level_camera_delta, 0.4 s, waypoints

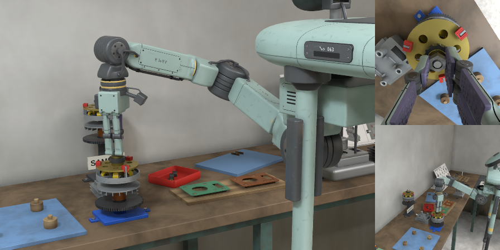R -191 391 1542, 0 100 0, -27 0 -96, 21. Base. Camera 1377, -1 21 98, 100 3 0

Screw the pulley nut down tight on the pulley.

R500500500500585500489
